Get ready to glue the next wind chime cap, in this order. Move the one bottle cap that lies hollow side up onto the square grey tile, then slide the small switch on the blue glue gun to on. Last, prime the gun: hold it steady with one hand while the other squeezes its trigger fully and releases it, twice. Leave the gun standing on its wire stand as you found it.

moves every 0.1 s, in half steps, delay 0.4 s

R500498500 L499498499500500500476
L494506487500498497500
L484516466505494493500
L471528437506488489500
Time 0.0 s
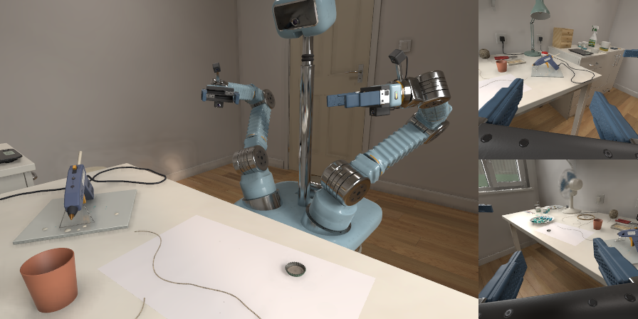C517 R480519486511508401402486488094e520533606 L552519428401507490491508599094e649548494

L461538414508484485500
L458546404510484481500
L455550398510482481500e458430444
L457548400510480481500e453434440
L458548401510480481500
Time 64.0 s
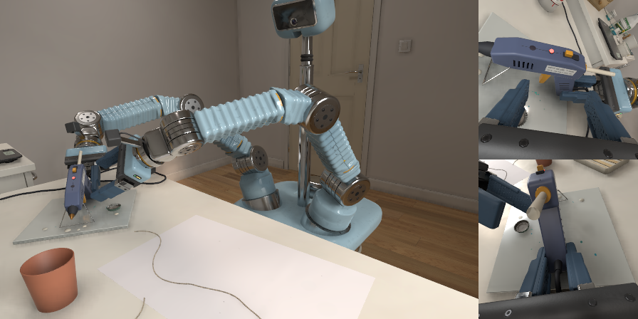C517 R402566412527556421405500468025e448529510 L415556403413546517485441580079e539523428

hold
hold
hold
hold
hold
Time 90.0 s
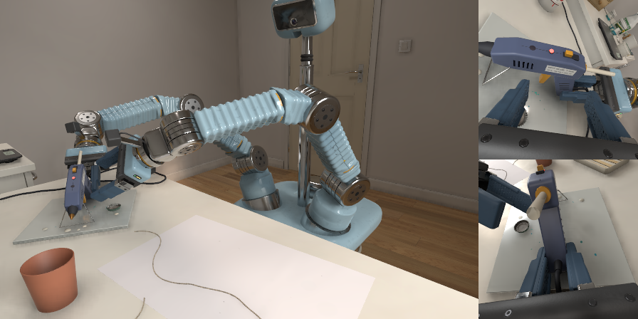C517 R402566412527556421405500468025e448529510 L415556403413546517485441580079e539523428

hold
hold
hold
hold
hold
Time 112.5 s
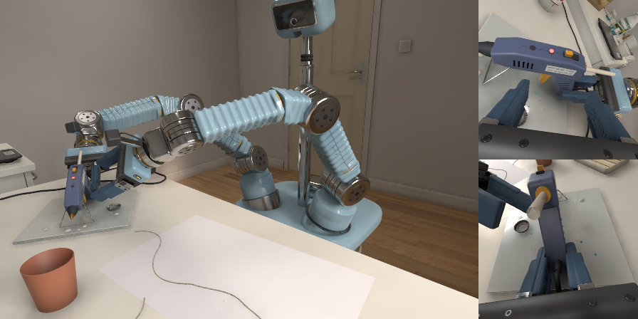C517 R402566412527556421405500468025e448529510 L415556403413546517485441580079e539523428

hold
hold
hold
hold
hold
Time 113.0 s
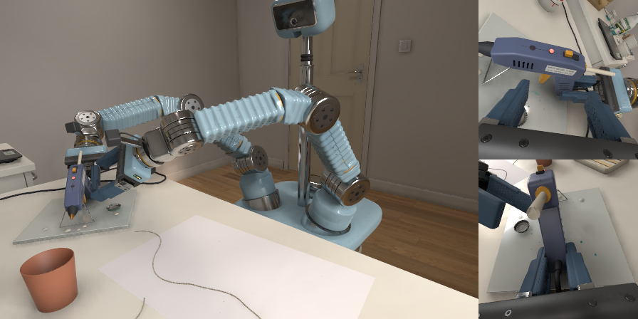C517 R402566412527556421405500468025e448529510 L415556403413546517485441580079e539523428

hold
hold
hold
hold
hold
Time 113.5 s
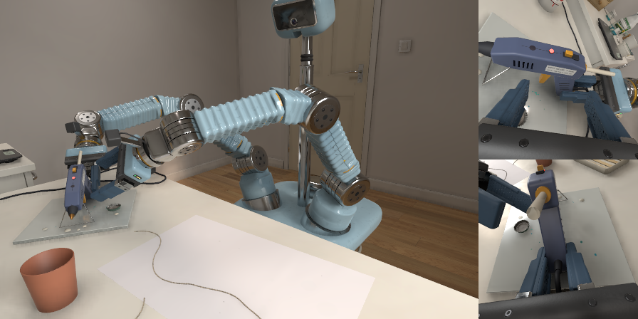C517 R402566412527556421405500468025e448529510 L415556403413546517485441580079e539523428

hold
hold
hold
hold
hold
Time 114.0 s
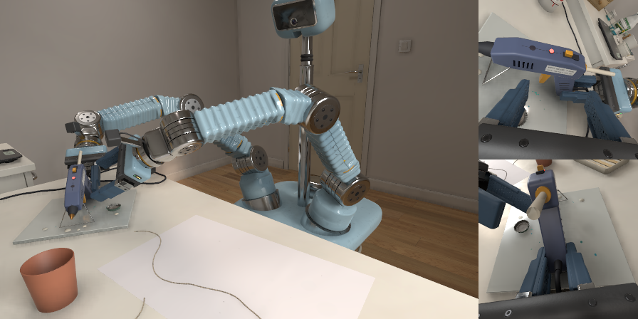C517 R402566412527556421405500468025e448529510 L415556403413546517485441580079e539523428

hold
hold
hold
hold
hold
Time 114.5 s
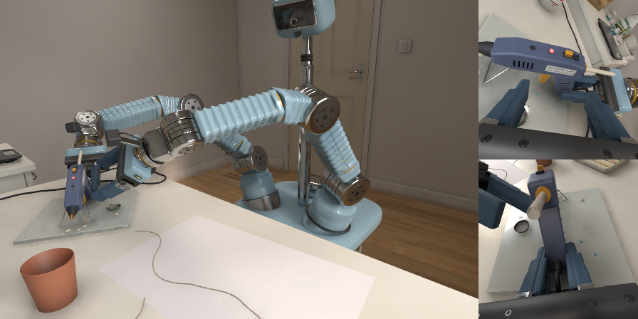C517 R402566412527556421405500468025e448529510 L415556403413546517485441580079e539523428

hold
hold
hold
hold
hold
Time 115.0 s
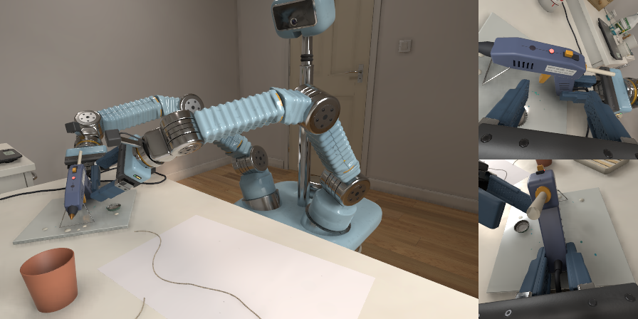C517 R402566412527556421405500468025e448529510 L415556403413546517485441580079e539523428

hold
hold
hold
hold
hold
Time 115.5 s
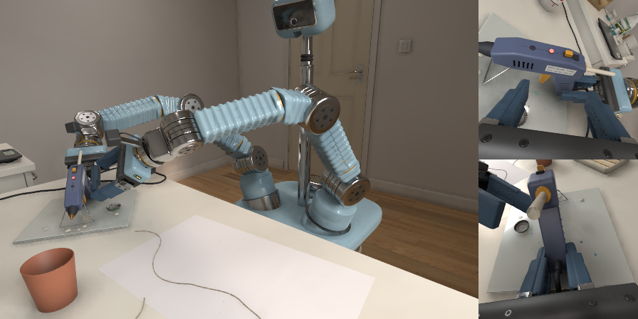C517 R402566412527556421405500468025e448529510 L415556403413546517485441580079e539523428

hold
hold
hold
hold
hold
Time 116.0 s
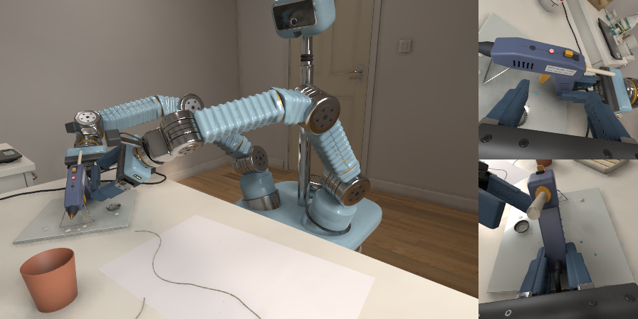C517 R402566412527556421405500468025e448529510 L415556403413546517485441580079e539523428

hold
hold
hold
hold
hold
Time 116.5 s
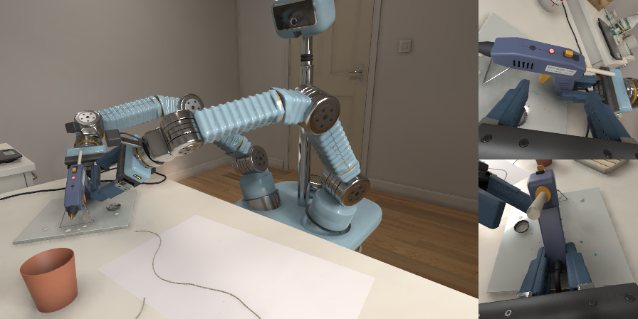C517 R402566412527556421405500468025e448529510 L415556403413546517485441580079e539523428

hold
hold
hold
hold
hold
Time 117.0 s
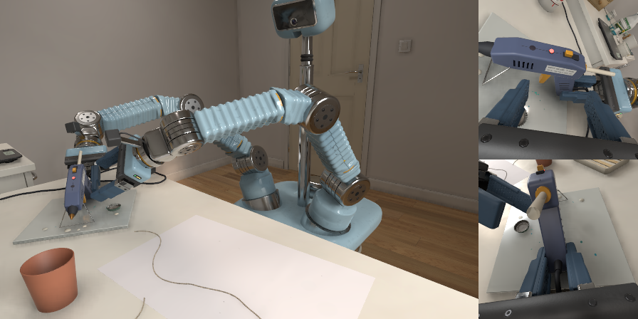C517 R402566412527556421405500468025e448529510 L415556403413546517485441580079e539523428

hold
hold
hold
hold
hold
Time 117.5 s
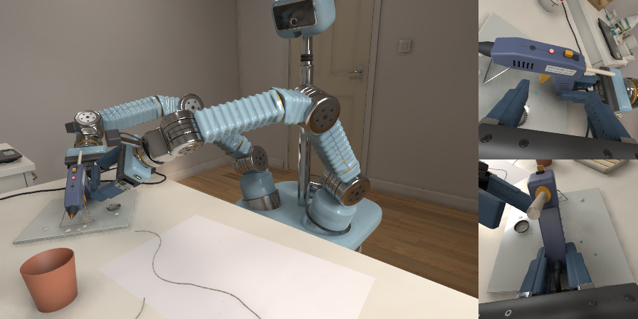C517 R402566412527556421405500468025e448529510 L415556403413546517485441580079e539523428

hold
hold
hold
hold
hold
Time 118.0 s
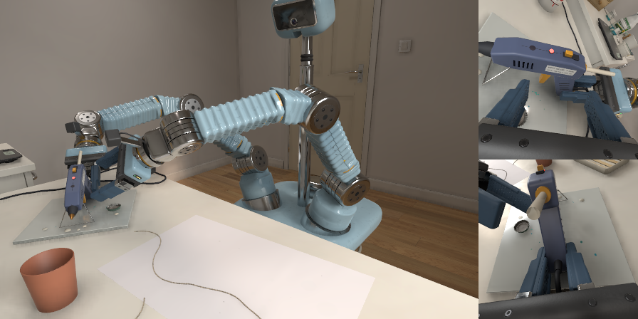C517 R402566412527556421405500468025e448529510 L415556403413546517485441580079e539523428

hold
hold
hold
hold
hold
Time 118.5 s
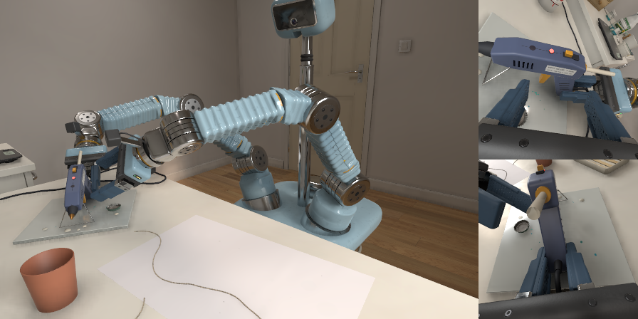C517 R402566412527556421405500468025e448529510 L415556403413546517485441580079e539523428

hold
hold
hold
hold
hold
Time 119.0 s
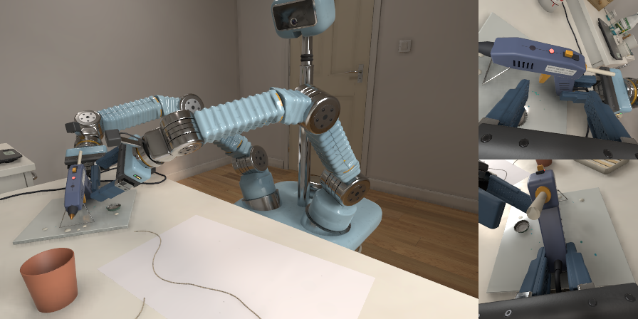C517 R402566412527556421405500468025e448529510 L415556403413546517485441580079e539523428

hold
hold
hold
hold
hold
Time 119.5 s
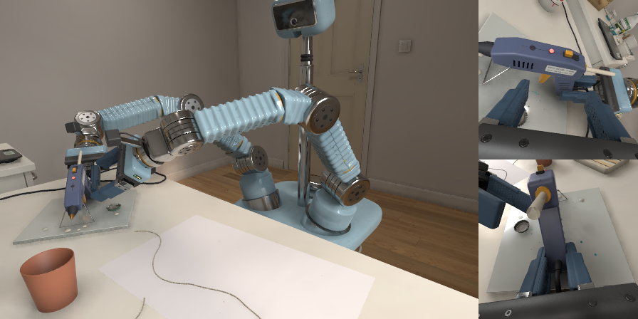C517 R402566412527556421405500468025e448529510 L415556403413546517485441580079e539523428

hold
hold
hold
hold
hold
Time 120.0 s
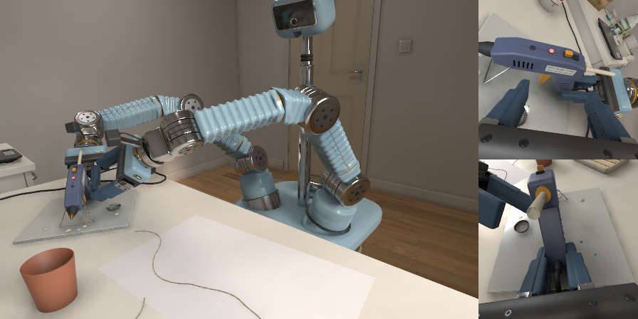C517 R402566412527556421405500468025e448529510 L415556403413546517485441580079e539523428

hold
hold
hold
hold
hold
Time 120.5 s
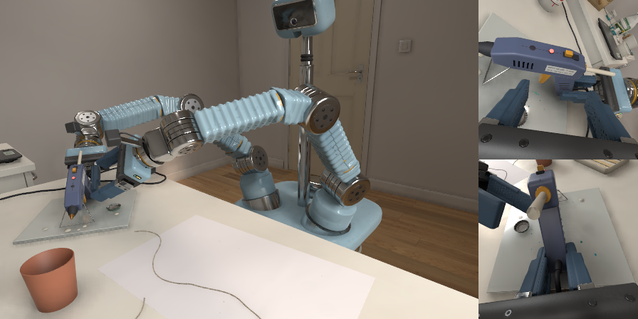C517 R402566412527556421405500468025e448529510 L415556403413546517485441580079e539523428

hold
hold
hold
hold
hold
